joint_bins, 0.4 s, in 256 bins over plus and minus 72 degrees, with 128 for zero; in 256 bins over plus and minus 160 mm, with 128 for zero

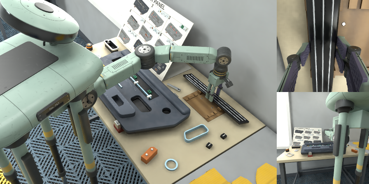R joints 8 96 87 56 87 95 44, 763 -392 863, 0 0 -100, -95 32 0, 50. Torso joints 618. Base. Camera -319 -746 1903, 57 45 -69, 62 -79 0

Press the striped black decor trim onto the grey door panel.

128 128 128 128 128 128 128 83 128 128 128 128
